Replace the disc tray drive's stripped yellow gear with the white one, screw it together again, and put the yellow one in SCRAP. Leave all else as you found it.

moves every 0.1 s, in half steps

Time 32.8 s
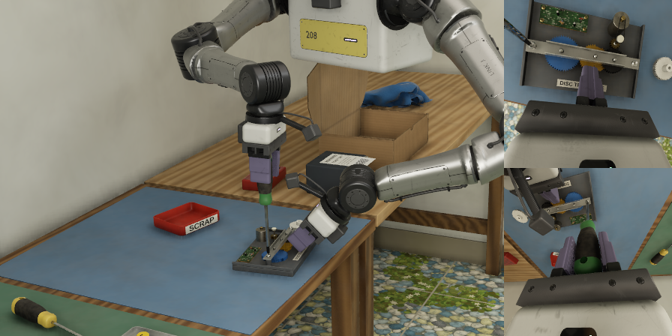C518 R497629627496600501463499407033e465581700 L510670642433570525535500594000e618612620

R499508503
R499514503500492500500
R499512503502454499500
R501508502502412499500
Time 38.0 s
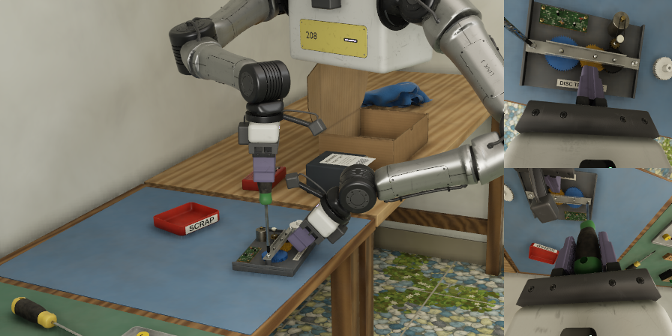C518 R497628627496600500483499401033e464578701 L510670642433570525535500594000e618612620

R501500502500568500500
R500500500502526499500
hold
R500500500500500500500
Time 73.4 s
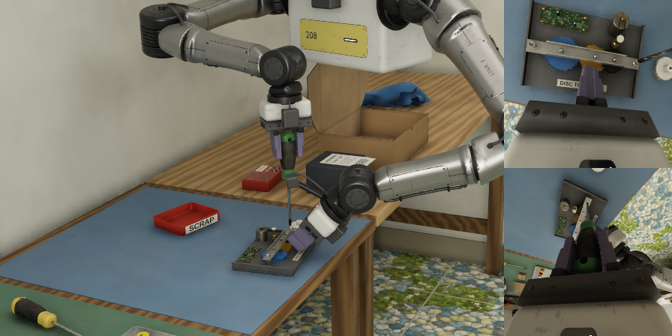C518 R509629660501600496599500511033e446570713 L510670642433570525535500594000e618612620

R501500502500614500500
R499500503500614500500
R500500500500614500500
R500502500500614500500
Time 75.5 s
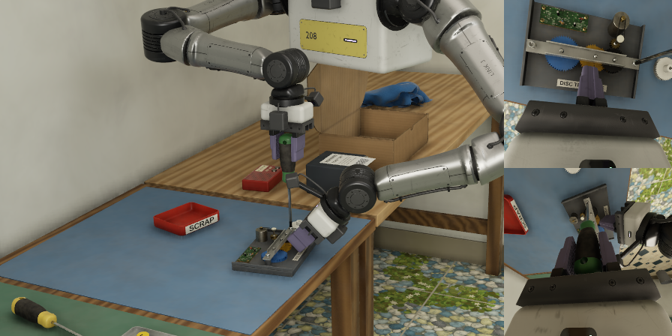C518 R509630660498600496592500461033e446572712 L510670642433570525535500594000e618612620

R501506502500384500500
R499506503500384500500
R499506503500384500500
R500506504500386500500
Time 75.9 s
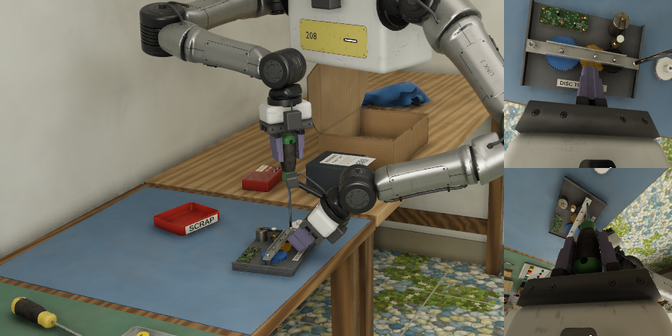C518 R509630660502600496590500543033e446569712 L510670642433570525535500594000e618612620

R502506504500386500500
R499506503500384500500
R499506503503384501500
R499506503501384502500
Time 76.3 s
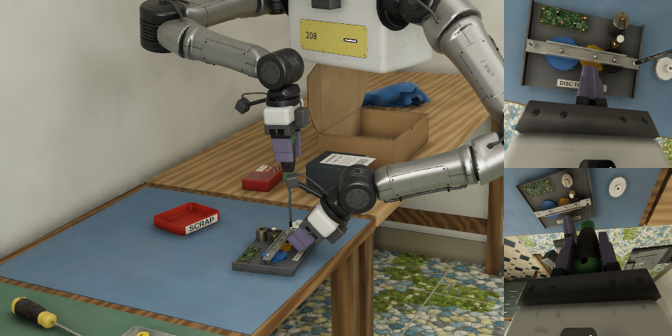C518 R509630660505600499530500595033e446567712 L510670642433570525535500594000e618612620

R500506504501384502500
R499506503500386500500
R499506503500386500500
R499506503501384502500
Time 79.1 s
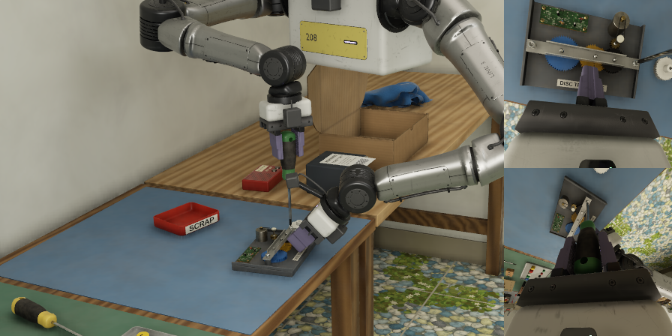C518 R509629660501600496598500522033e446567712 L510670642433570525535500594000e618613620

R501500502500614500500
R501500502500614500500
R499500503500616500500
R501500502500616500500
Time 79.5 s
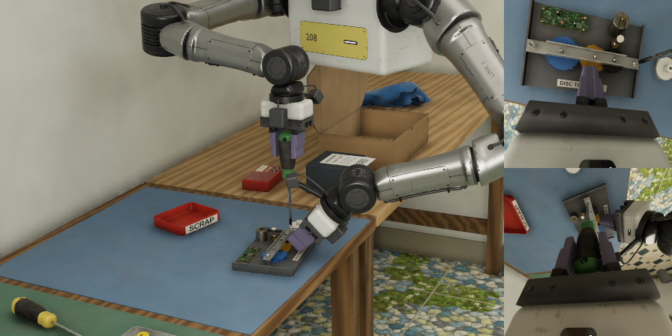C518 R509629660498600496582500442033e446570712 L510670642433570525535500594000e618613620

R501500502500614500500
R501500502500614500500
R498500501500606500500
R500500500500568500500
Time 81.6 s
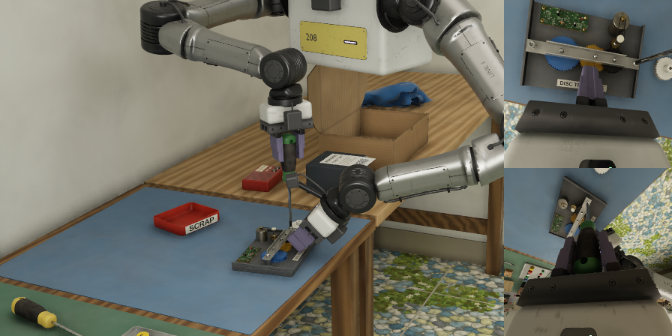C518 R509630660502600496591500542033e446568712 L510670642433570525535500594000e618613620

R500506504500384500500
R500506504502384499500
R501506502502384499500
R502506504500384500500e507488492
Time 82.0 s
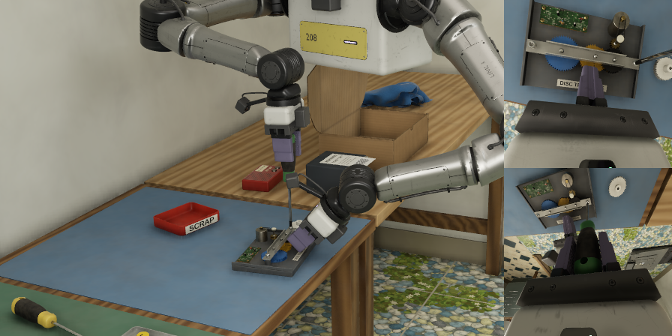C518 R509630660504600499530500595033e446566712 L510670642433570525535500594000e618613620

R500506504500384500500
R500506504500384500500
R500506504500384500500
R501506502501386502500
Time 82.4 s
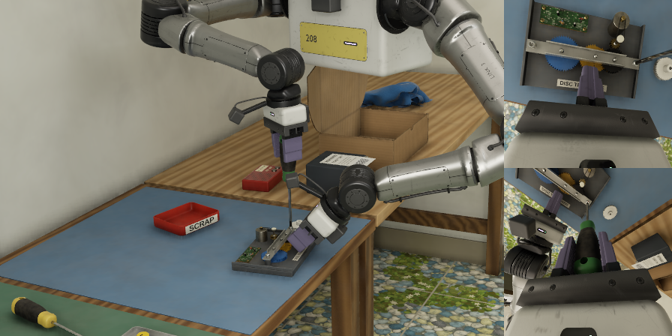C518 R509630660504600502449500586033e447564711 L510670642433570525535500594000e618613620

R499506503501386502500
R499506503500384500500 L504512503
R497506504500384500500
R499506503500384500500
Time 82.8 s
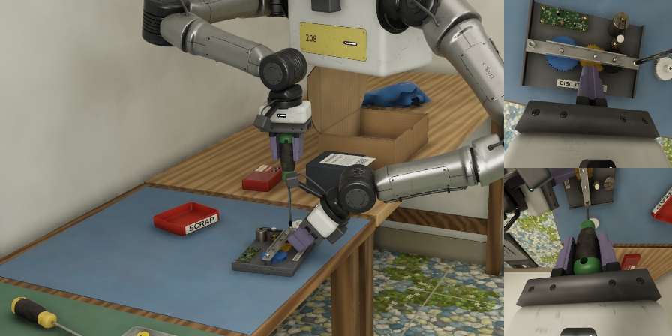C518 R509630660501600504402500521033e448563710 L510670642433570525535500594000e618613620

R501504502501392502500
R501498502501430502500
R499492503500480500500
R499490503500540500500e498488501
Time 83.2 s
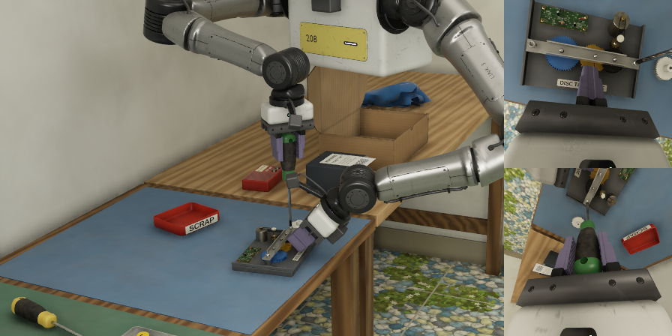C518 R509629660499600504404500472033e449562709 L510670642433570525535500594000e618613620

R501496502500588500500
R503500501500610500500
R501500502500614500500
R501500502500612500500
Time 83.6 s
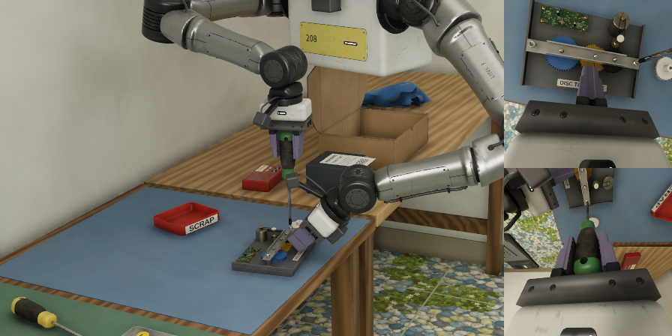C518 R509629660501600504409499542033e448562710 L510670642433570525535500594000e618613620

R501500502500614500500
R501500502500614500500
R501500502500614500500
R503500501500614500500
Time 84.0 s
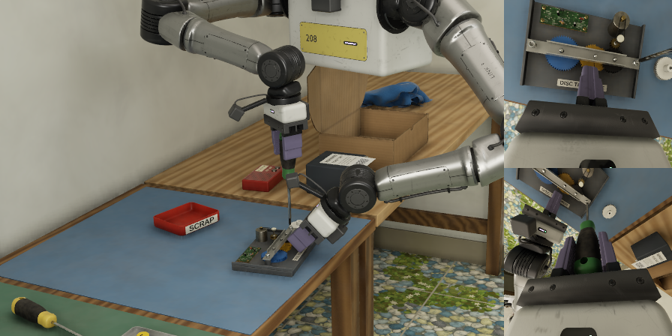C518 R509629660504600502469499595033e447563711 L510670642433570525535500594000e618613620

R502500499500614500500
R500500500500614500500
R501500502500614500500
R501500502500614500500
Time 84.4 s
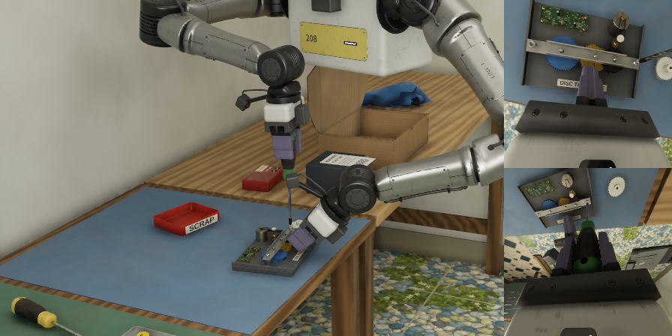C518 R509629660504600498549500587033e446564712 L510670642433570525535500594000e618613620

R501500502500614500500
R498500501500614500500
R501500502500616500500
R501502502500616500500e502504499
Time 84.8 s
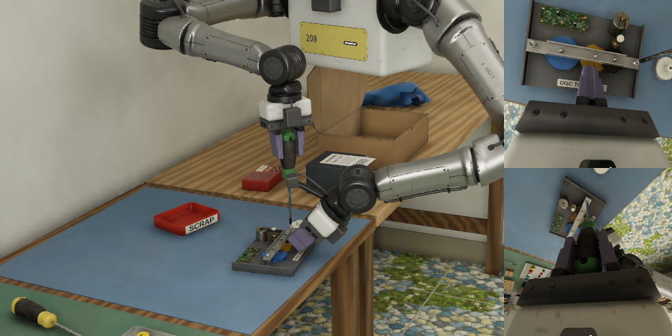C518 R509629660501600496598500522033e446566712 L510670642433570525535500594000e618613620

R501500502500614500500
R498500501500614500500
R500502500500614500500
R501500502500616500500
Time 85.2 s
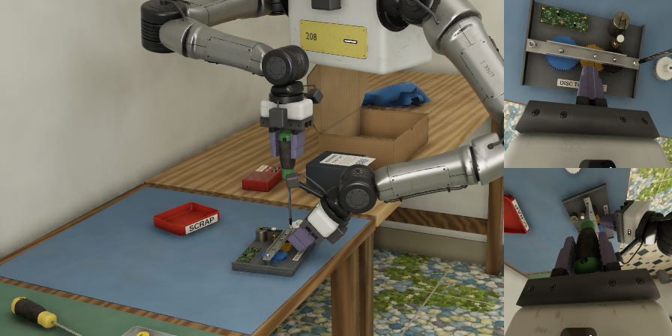C518 R509629660498600496582500443033e447568711 L510670642433570525535500594000e618612620

R501500502500616500500e506508495
R499500503500614500500
R499500503500606500500
R501500502500570500500
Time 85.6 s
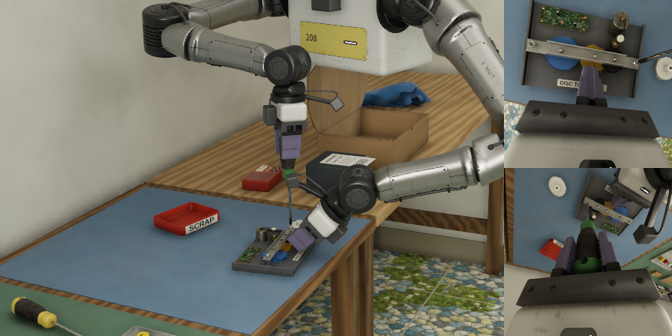C518 R509629660496600499515499401033e447570711 L510670642433570525535500594000e618613620

hold
R501500502
hold
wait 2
R499502503
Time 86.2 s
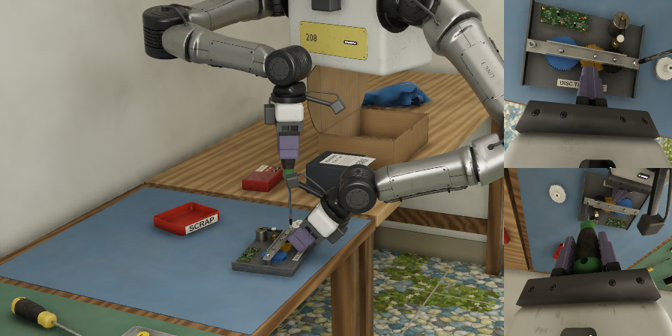C518 R509629660496600499503499400033e448571711 L510670642433570525535500594000e618613620

R498508501500502500500
R498514501502494499500
R500510500500454500500
R501508502500414500500
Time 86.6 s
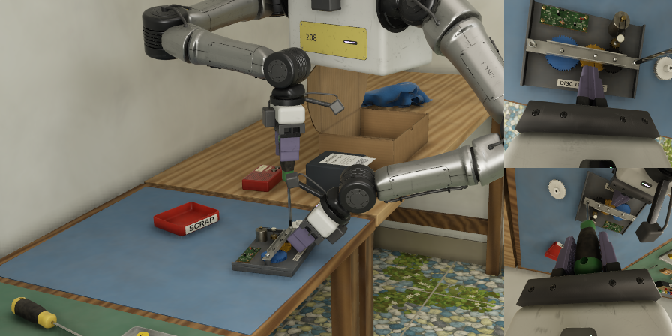C518 R509630660496600499524500403033e447571711 L510670642433570525535500594000e618613620

R501508502500396500500
R501506502500394500500
R502506504500394500500
R502506504500394500500e496486502
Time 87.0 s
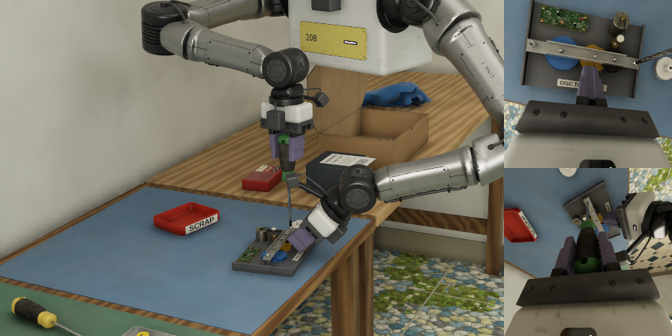C518 R509630660498600496585499447033e447569711 L510670642433570525535500594000e618613620

R502506504500396500500
R502506504500396500500
R502506504500394500500
R502506504500394500500
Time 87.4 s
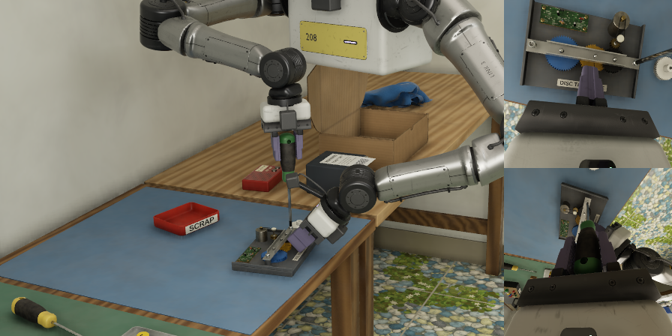C518 R509630660502600495598499519033e446566712 L510670642433570525535500594000e618613620

R502504504501396502500
R502504504501396502500
R502504504501394502500
R499504503501394502500
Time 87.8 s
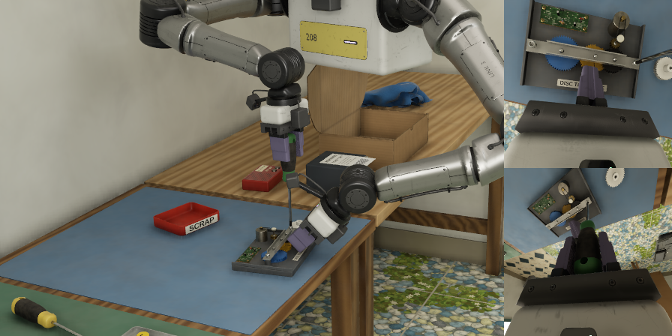C518 R509630660504600497558500582033e446565712 L510670642433570525535500594000e618613620

R499504503501394502500
R499504503501396502500
R500504504501396502500
R500504504501394502500
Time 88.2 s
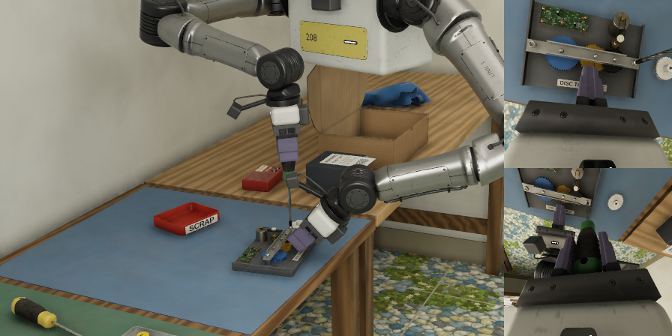C518 R509630660505600500487500599033e446564711 L510670642433570525535500594000e618613620

R499504503501394502500
R499504503501394502500
R499504503501396502500e509488491
R499504503501396502500
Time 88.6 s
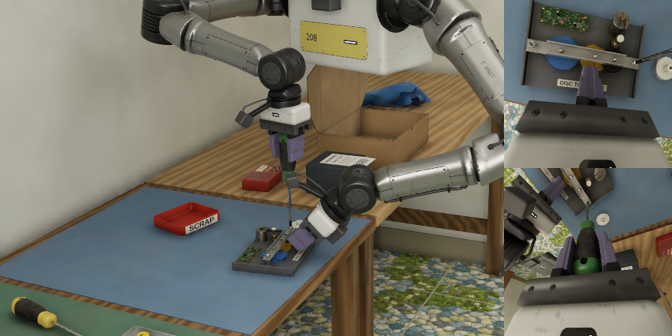C518 R509630660503600503422500563033e447563710 L510670642433570525535500594000e618613620

R499502503501396502500
R499502503500394500500
R501500502500392500500
R501500502501388502500
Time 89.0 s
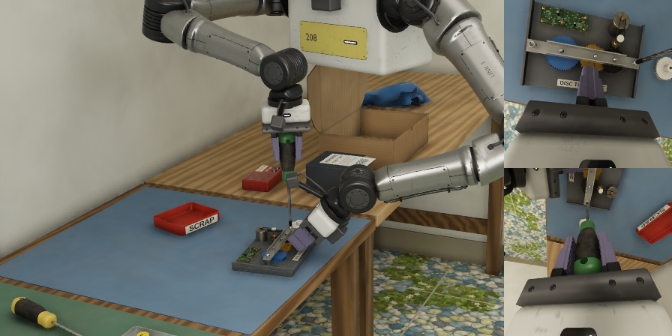C518 R509630660500600504400500490033e448562709 L510670642433570525535500594000e618613620

R501498502499388503500
R500494500500396500500
R500490500500434500500
R500488500500474500500
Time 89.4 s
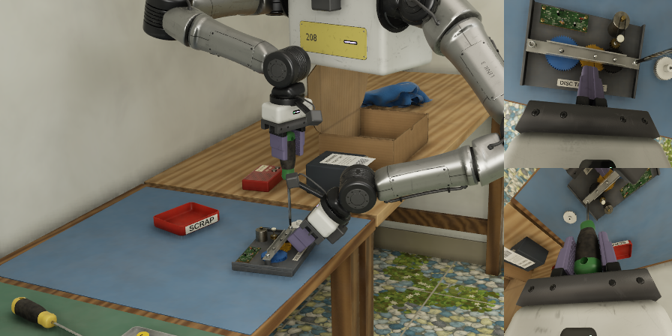C518 R509628660497600503424499436033e449560708 L510670642433570525535500594000e618613620

R501486502
R499486503
R501490502
hold
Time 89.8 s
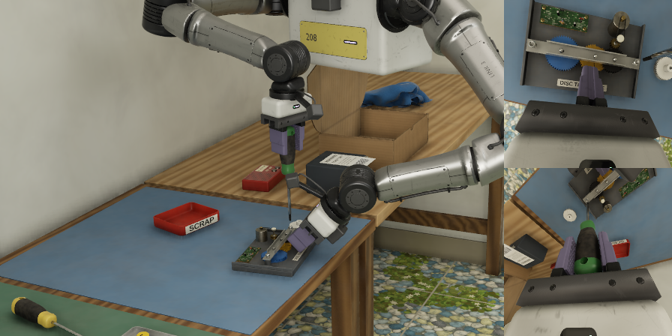C518 R509626660497600503424499435033e449558709 L510670642433570525535500594000e618613620

R501500502
hold
R498500501 L502512504501500497527
R492498497500506500500 L502506504
R486496494500512500500 L502500504
R473492487500522500500 L502488504
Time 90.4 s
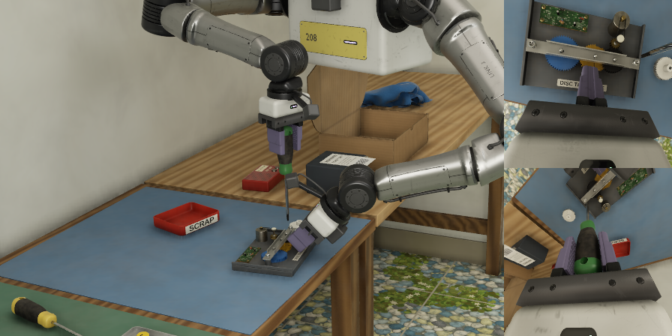C518 R507626660497600503421499438033e448558709 L510670642434571525535500594000e618613620

R463488481502532499500 L503474501
R456488471500538500500 L499466498498504501500
R455488460500538500500 L497468499496508500500
R457492450500538500500 L496478502494516496500
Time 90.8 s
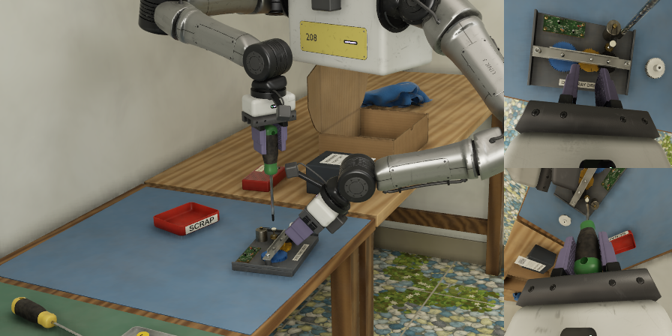C518 R499623654498600504408500460033e447558711 L510664642435571526538501593027e619610618

R459494442500540500500 L497488504491524496500
R462496438498540501500 L495494503486530494500
R461496437498540501500 L495498503483534493500
R461496437500540500500 L494500505485536492500
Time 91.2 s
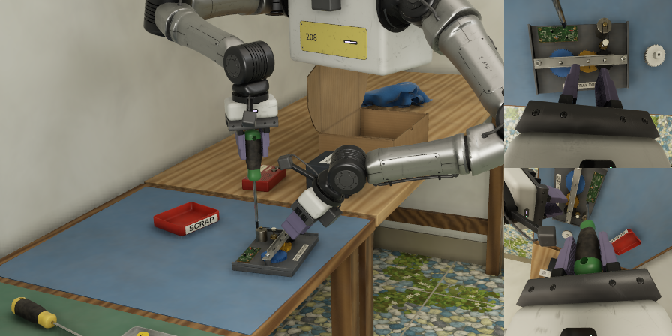C518 R491622641499600504401500488033e450559708 L509662643444577531556507583027e614608615

R461496437500540500500 L494500505486536494500
R463496436498540501500 L493500504486536494500
R463496436498540501500 L495500503485536492500
R465496439498538501500 L495498503485536492500
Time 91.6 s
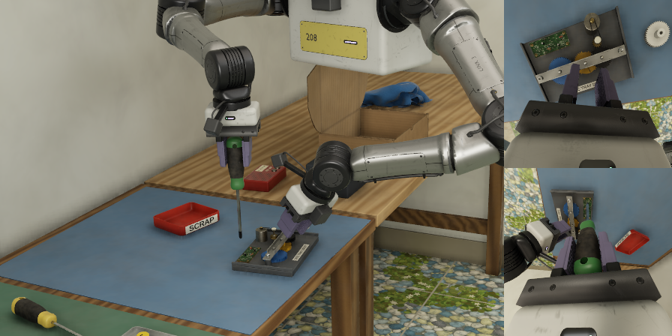C518 R483621627501600505402500518033e458561702 L508662644457583536576512564027e607608612

R468496445498534501500 L495498503486536494500
R476496456500526500500 L496500500484536495500
R483498471500518500500 L495500503483536493500
R492500484 L495498503485536492500
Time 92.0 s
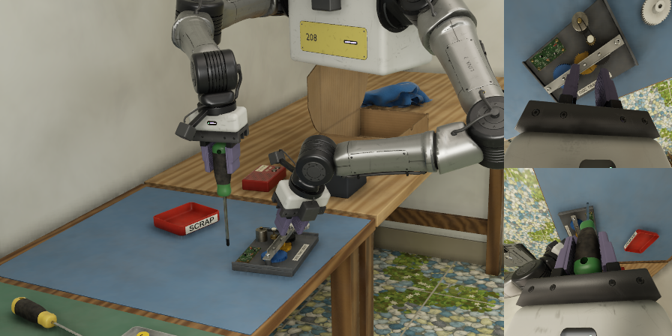C518 R477621618502600504407500537033e467563697 L507662644471589536591514540027e599607611

L492498502485536492500
R500500500 L494500501485536492500
L494500501484536495500
L496498500484536495500
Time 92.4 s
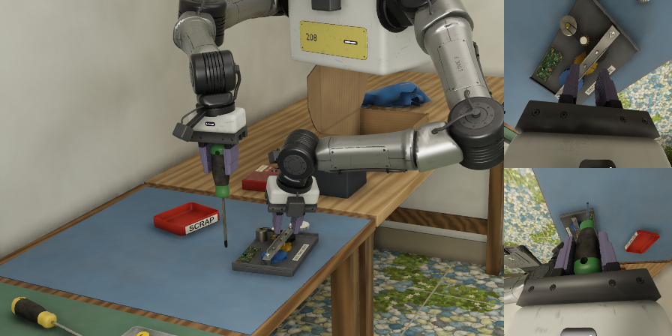C518 R477621617502600504408500538033e468564696 L506662644485594531598512513027e591607609

L496498500485534492500
L495498498485536492500
L493498499483536493500
L493498499484534495500
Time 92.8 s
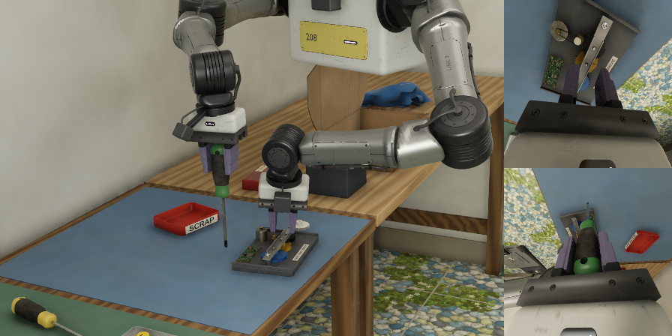C518 R477621617502600504408500538033e468564696 L505661644497597522599507486027e583605609

L494500501486532494500
L496502500488528495500
L496504500491520496500
L497506499495510498500
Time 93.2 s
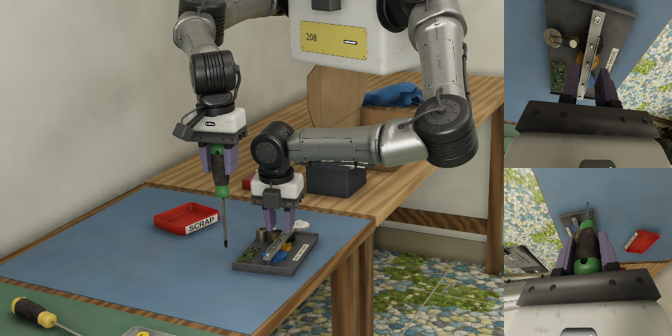C518 R477621617502600504408500538033e468564696 L504661644504599514594501466027e577605609

L500506500
hold
L500502500
hold
hold
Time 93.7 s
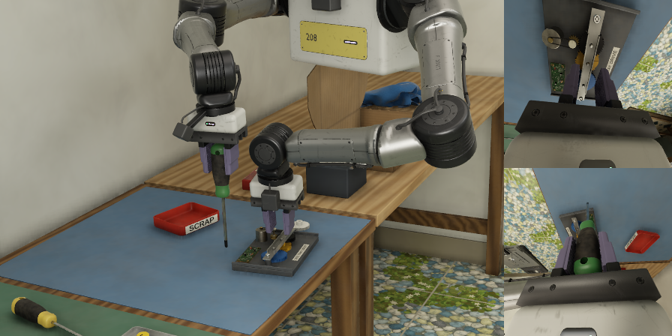C518 R477621617502600504408500538033e468564696 L503662644504599513594500465027e577605609

L500506500
L501514502
L499522503
L498526501
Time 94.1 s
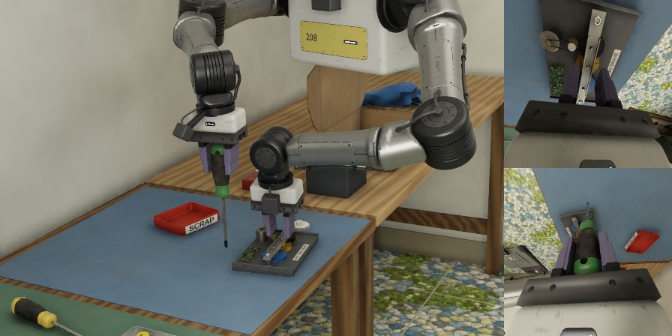C518 R477621617502600504408500538033e468564696 L503665644504599513594500465027e577606609

L499524498
L502518499
L500508500
hold
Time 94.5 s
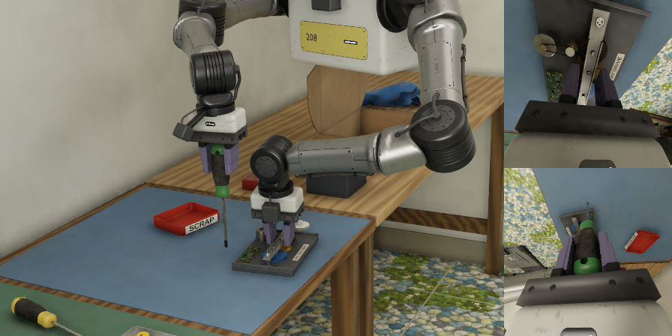C518 R477621617502600504408500538033e468564696 L503669644504599513594500465027e576608610

L500500500
L500500500500502500485
hold
L500500500
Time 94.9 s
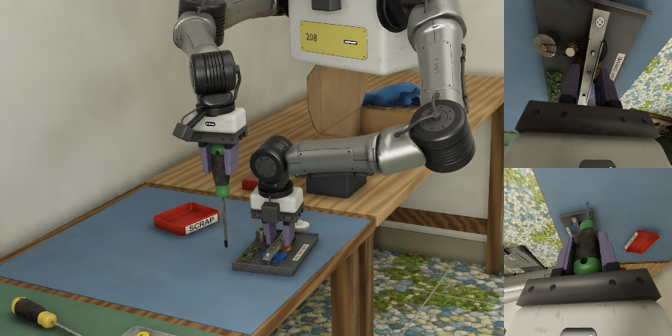C518 R477621617502600504408500538033e468564696 L503669644504599513593500464023e576607610

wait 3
L500500500500500500495
hold
hold
L500494500
L500486500
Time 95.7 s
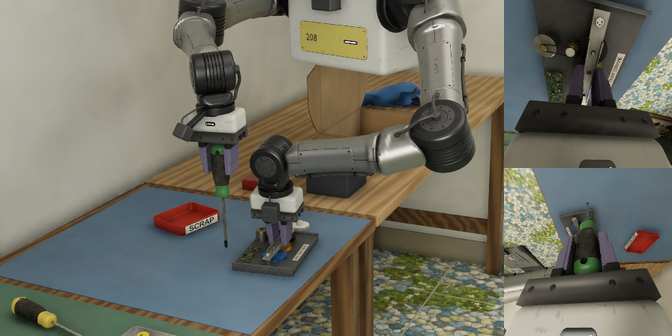C518 R477621617502600504408500538033e468564696 L503668644505599513593500464016e576607610

L500476500
L500474500
L499482498
L499492498
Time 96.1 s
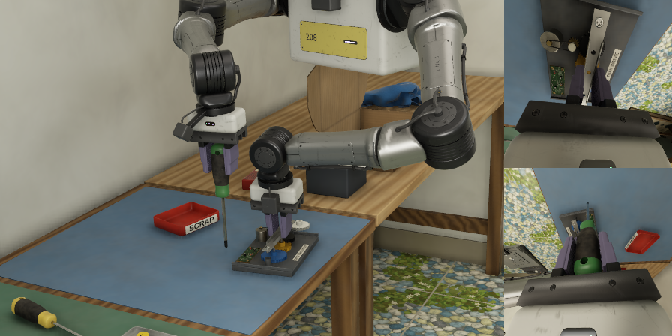C518 R477621617502600504408500538033e468564696 L503664644504599513593500464016e577606609

hold
hold
L491494509500494500500
L480488522500486500500
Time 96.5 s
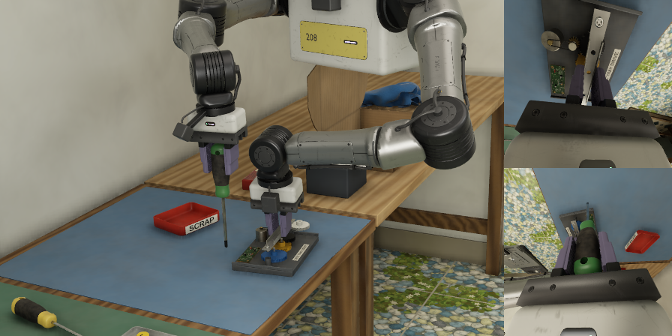C518 R477621617502600504408500538033e468564696 L503663645504599513594500465016e576606609

L463484541500478500500
L448484558500470500500
L440490568500466500500
L435496575500462500500
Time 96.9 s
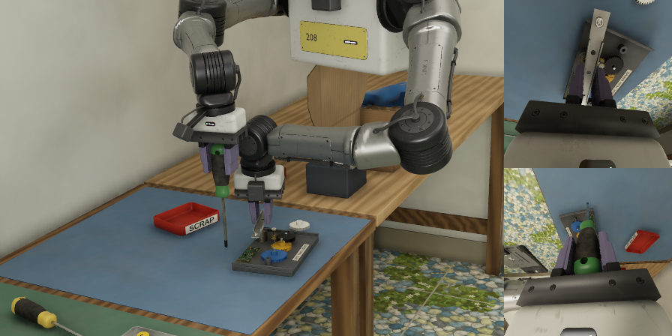C518 R477621617502600504408500538033e468564696 L493660656502599514599500485016e565609614

L433500576500462500500
L432500577500462500500
L432500575500462500500
L432498575500462500500
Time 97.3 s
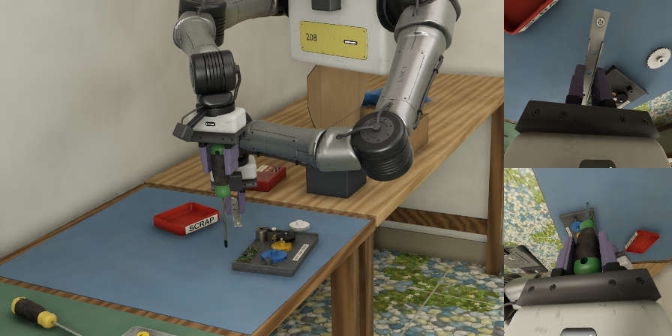C518 R477621617502600504408500538033e468564696 L479661672499599514599500513016e550615624

L434498574498462501500
L435500575499462503500
L437504575501462502500
L439508569500464500500
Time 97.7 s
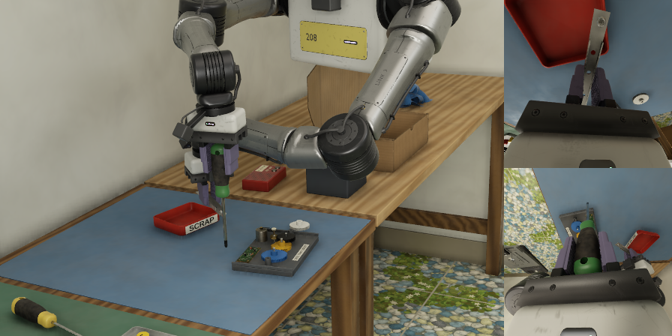C518 R477621617502600504408500538033e468564696 L465661687495599512592500540016e536618637

L451512554500472500500
L465512538500482500500
L484512517500490500500
L494508505
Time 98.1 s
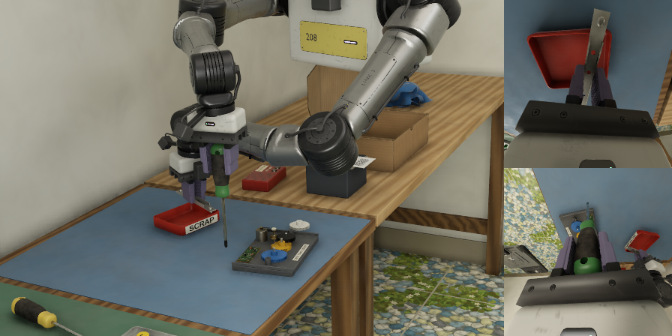C518 R477621617502600504408500538033e468564696 L457663696493599511584499554016e529620647

hold
L500500500
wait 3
L500500500
L501502502
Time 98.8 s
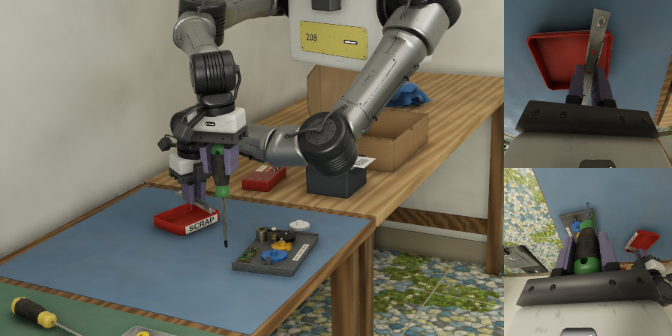C518 R477621617502600504408500538033e468564696 L456664696493599511584500554016e529620647

L502508504500502500500
L502514504
L501520502
L500522500
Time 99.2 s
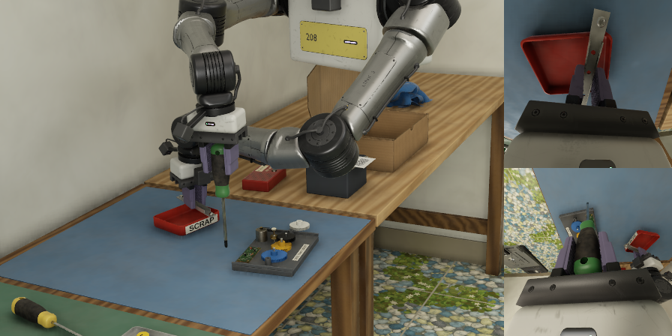C518 R477621617502600504408500538033e468564696 L457667697493599511585500553016e529621648

L500518500
L500514500
hold
hold
